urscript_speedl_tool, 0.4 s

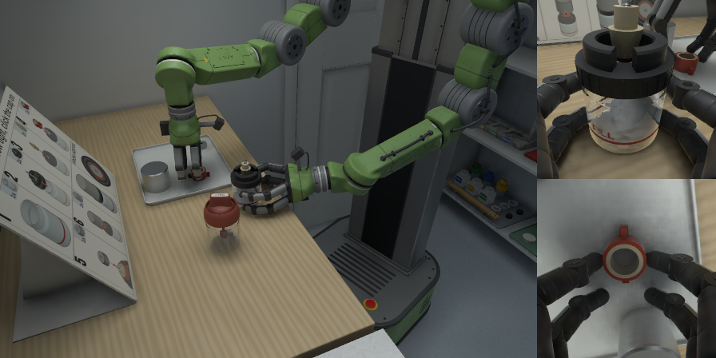R -196 543 812, 0 100 0, 12 0 -99, 34, tips 18 -26 146, 18 24 145, -18 24 145, -18 -24 145. L -53 540 725, -99 14 -4, -4 0 100, 57, tips 18 35 145, 18 -39 147, -18 -39 147, -18 35 145. Base. Camera 571, -1 58 82, 100 1 0

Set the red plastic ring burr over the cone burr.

speedl(in_tool([-0.002, 0.001, -0.006, 0.00, 0.00, 0.00]), a=5) # right
rq_move(217) # right
set_thumb([0.000, 0.030, -0.008]) # right
set_index([0.000, -0.044, -0.011]) # right
set_middle([0.000, -0.044, -0.012]) # right
set_ring([0.000, 0.042, -0.012]) # right
speedl(in_tool([0.000, 0.000, 0.000, 0.00, 0.00, 0.00]), a=5) # left
rq_move(169) # left
set_thumb([0.000, 0.000, 0.000]) # left
set_index([0.000, 0.000, 0.000]) # left
set_middle([0.000, 0.000, 0.000]) # left
set_ring([0.000, 0.000, 0.000]) # left
set_base([0.000, 0.000, 0.000])
